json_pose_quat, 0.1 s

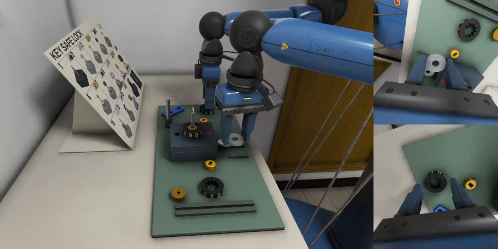R 453 -197 53, 0 0 -100, 5 100 0, 59. L 431 60 96, 0 0 -100, 99 14 0, 40. Base. Camera 576 501 426, -7 -83 -55, -100 7 1
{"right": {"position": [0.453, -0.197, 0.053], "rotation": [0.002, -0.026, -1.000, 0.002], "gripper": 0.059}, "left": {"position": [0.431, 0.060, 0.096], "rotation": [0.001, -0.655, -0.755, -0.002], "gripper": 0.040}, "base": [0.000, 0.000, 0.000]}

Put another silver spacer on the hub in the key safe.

{"right": {"position": [0.453, -0.198, 0.052]}, "left": {"position": [0.458, 0.040, 0.145], "rotation": [0.000, -0.642, -0.767, -0.002], "gripper": 0.028}}
